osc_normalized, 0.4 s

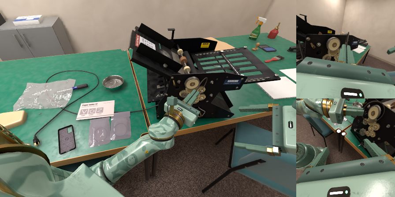R 473 -75 311, 6 79 -61, 94 15 29, 110. L 535 93 311, 98 -15 13, -15 -99 -2, 2. Camera 122 43 672, 59 37 -71, 53 -85 0

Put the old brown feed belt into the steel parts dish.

[0.000, 0.000, 0.000, 0.000, 0.000, 0.000, -1.00, -0.184, 0.253, -0.282, -0.262, 0.148, -0.154, 1.00]
